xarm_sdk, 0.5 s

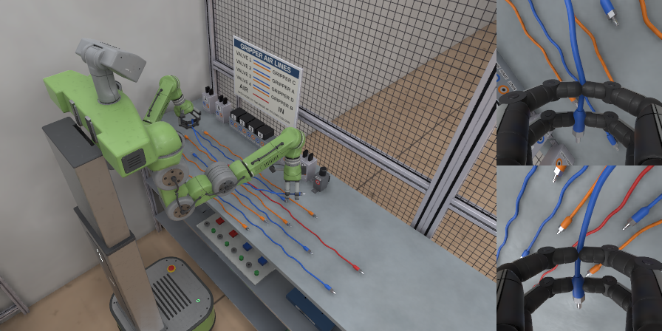R 514 -367 109, -14 -24 -96, 73 63 -26, 0, tips 19 -8 129, 18 7 130, -18 10 128, -18 -13 129. L 494 285 108, 28 -20 -94, -77 54 -35, 0, tips 18 8 130, 18 -5 129, -18 -11 128, -18 12 129. Base. Camera -299 -1001 1217, 49 54 -68, 75 -67 1
right.set_servo_cartesian([514.4, -366.6, 108.8, -164.7, 5.2, 131.8])
right.set_gripper_position(0)
right.move_thumb(18.8, -7.9, 129.1)
right.move_index(18.4, 7.3, 129.6)
right.move_middle(-18.4, 9.6, 127.6)
right.move_ring(-18.4, -12.9, 128.8)
left.set_servo_cartesian([494.5, 284.8, 108.0, -159.8, -0.3, -125.5])
left.set_gripper_position(0)
left.move_thumb(18.5, 8.2, 130.0)
left.move_index(18.4, -4.6, 128.7)
left.move_middle(-18.4, -10.6, 128.1)
left.move_ring(-18.4, 12.0, 128.6)
base.move(0.0, 0.0, 0.0)

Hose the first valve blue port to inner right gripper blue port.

right.set_servo_cartesian([569.9, -286.1, 105.0, -169.7, 2.8, 143.1])
right.set_gripper_position(1)
right.move_thumb(18.6, 12.0, 114.1)
right.move_index(18.4, -22.8, 104.2)
right.move_middle(-18.4, -17.9, 106.9)
right.move_ring(-18.4, 17.1, 105.8)
left.set_servo_cartesian([562.6, 269.7, 103.0, -167.2, -1.2, -140.6])
left.move_thumb(18.4, -12.3, 113.1)
left.move_index(18.4, 23.9, 103.9)
left.move_middle(-18.4, 17.5, 106.3)
left.move_ring(-18.4, -18.1, 105.4)
